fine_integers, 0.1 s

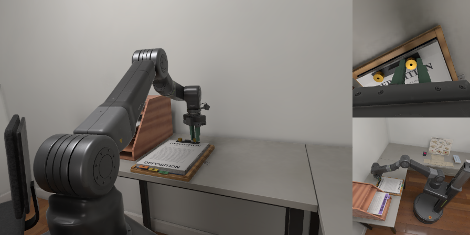R 747 247 839, 0 0 -100, -9 -100 0, 22. Base. Camera -119 -429 1209, 72 66 -23, 66 -75 -6
74685,24694,83867,31378,-1394,-16,2152,0,0,0

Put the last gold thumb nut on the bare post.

74691,24640,83664,30138,-8809,-29,1765,-1,-2,-1
